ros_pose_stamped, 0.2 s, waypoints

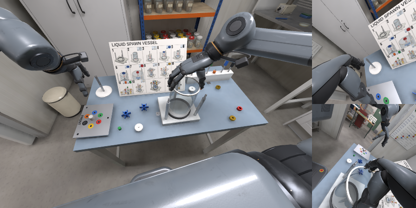R 405 -225 212, -1 1 -100, 25 97 1, 96, tips 17 -17 120, 30 110 121, 6 112 123, -18 106 122. L 520 177 222, 0 -1 -100, -99 -13 0, 96, tips 17 13 122, 29 -106 123, 6 -107 125, -18 -107 121. Base. Head -15 54. Camera 121 -19 533, 57 -15 -81, -26 -97 0
right_pose: {position: {x: 0.4051, y: -0.2249, z: 0.2121}, orientation: {x: -0.127, y: -0.992, z: -0.004, w: 0.005}}
right_gripper: {position: 0.0960}
right_thumb: {thumb_x: 0.0169, thumb_y: -0.0166, thumb_z: 0.1204}
right_index: {index_x: 0.0295, index_y: 0.1100, index_z: 0.1213}
right_middle: {middle_x: 0.0056, middle_y: 0.1122, middle_z: 0.1231}
right_ring: {ring_x: -0.0179, ring_y: 0.1063, ring_z: 0.1216}
left_pose: {position: {x: 0.5200, y: 0.1766, z: 0.2221}, orientation: {x: 0.752, y: -0.659, z: 0.001, w: 0.003}}
left_gripper: {position: 0.0960}
left_thumb: {thumb_x: 0.0169, thumb_y: 0.0126, thumb_z: 0.1220}
left_index: {index_x: 0.0291, index_y: -0.1060, index_z: 0.1235}
left_middle: {middle_x: 0.0056, middle_y: -0.1069, middle_z: 0.1246}
left_ring: {ring_x: -0.0180, ring_y: -0.1070, ring_z: 0.1210}
base: {forward: 0.0000, left: 0.0000, turn_left: 0.000}
head: {pan: -0.261, tilt: 0.936}

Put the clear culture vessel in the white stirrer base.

right_pose: {position: {x: 0.4058, y: -0.2246, z: 0.2105}, orientation: {x: -0.127, y: -0.992, z: -0.002, w: 0.003}}
right_thumb: {thumb_x: 0.0154, thumb_y: 0.0077, thumb_z: 0.1239}
right_index: {index_x: 0.0275, index_y: 0.0862, index_z: 0.1271}
right_middle: {middle_x: 0.0056, middle_y: 0.0951, middle_z: 0.1262}
right_ring: {ring_x: -0.0179, ring_y: 0.0993, ring_z: 0.1234}
left_pose: {position: {x: 0.5198, y: 0.1767, z: 0.2222}, orientation: {x: 0.752, y: -0.659, z: 0.001, w: 0.003}}
